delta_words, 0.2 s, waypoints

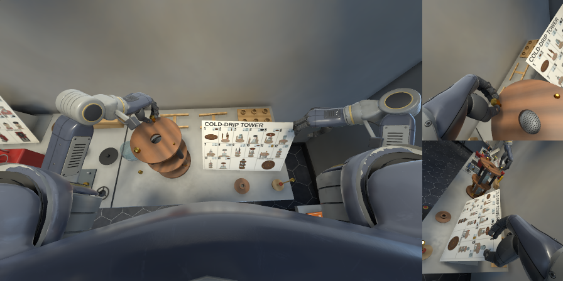R 352 515 260, -5 100 2, -95 -5 30, 33, tips 15 23 124, 24 70 125, 7 70 125, -10 40 66, -22 39 59. L -223 486 313, 2 100 5, -46 5 -88, 12, tips 16 -32 124, 24 -58 126, 6 -60 125, -10 -43 57, -22 -41 52. Base. Head -3 66. Camera 828, 0 91 41, 100 0 0

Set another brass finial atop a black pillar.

R right 0 open 1t500500500l500500500 L down 1 close 12t501493498i499504499m500503499r500500500l500500500 B500500500
